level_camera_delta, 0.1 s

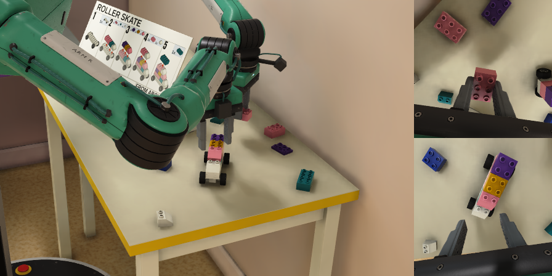R 36 690 1299, 2 100 1, 89 -2 46, 54. L 106 715 1511, -1 100 1, -41 1 -91, 30. Base. Camera 799, 1 47 89, 100 -3 0

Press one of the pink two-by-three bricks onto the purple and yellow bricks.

R485506476499482500500 L496488487500516500470 B500500500
